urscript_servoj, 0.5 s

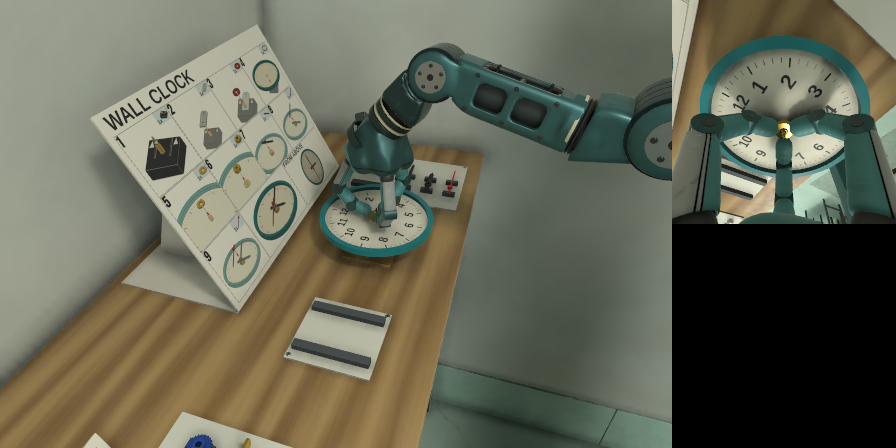R joints -48 21 81 9 -63 168, 397 369 910, -1 1 -100, -52 -85 0, 15, tips 0 -16 136, 14 8 137, -14 8 136. Torso joints 793. Base. Camera -207 576 1354, 79 -19 -58, -24 -97 -2
servoj([-0.8301, 0.3597, 1.4211, 0.1487, -1.0930, 2.9289])
rq_move(229)
set_thumb([0.000, -0.016, 0.136])
set_index([0.014, 0.008, 0.137])
set_middle([-0.014, 0.008, 0.136])
set_torso([0.793])
set_base([0.000, 0.000, 0.0000])

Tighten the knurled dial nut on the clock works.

servoj([-0.7716, 0.4020, 1.3484, 0.4387, -1.2088, 2.4357])
rq_move(222)
set_thumb([0.000, -0.019, 0.136])
set_index([0.016, 0.009, 0.137])
set_middle([-0.016, 0.009, 0.136])
set_base([0.000, 0.000, 0.0003])
